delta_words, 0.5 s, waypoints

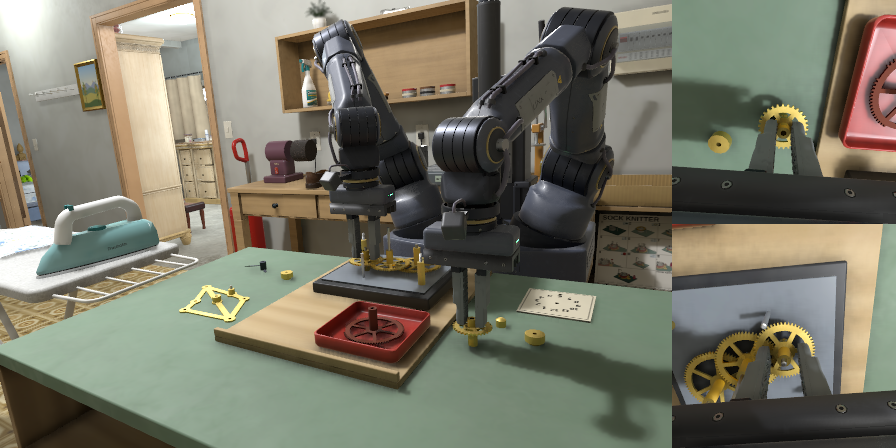R 35 242 819, 0 100 0, -85 0 53, 26. L 158 269 574, 0 100 0, -85 0 53, 14. Base. Camera 311, -2 22 97, 100 8 0

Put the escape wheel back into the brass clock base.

R up 12 tipaway 0 L up 4 tipaway 0 close 13 B500500500
